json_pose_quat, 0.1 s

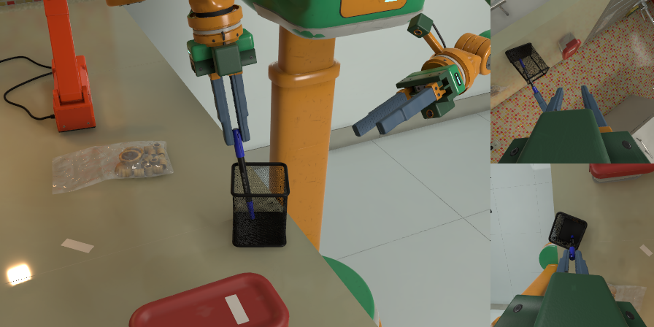R 282 -322 145, 18 9 -98, -14 -98 -12, 11. L 388 -171 178, 27 -95 -17, 85 15 50, 36. Camera 917 -588 563, -76 33 -56, 40 91 0
{"right": {"position": [0.282, -0.322, 0.145], "rotation": [0.052, -0.992, 0.073, -0.085], "gripper": 0.011}, "left": {"position": [0.388, -0.171, 0.178], "rotation": [0.600, 0.606, 0.465, -0.238], "gripper": 0.036}}

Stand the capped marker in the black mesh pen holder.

{"right": {"position": [0.283, -0.321, 0.143], "gripper": 0.000}}
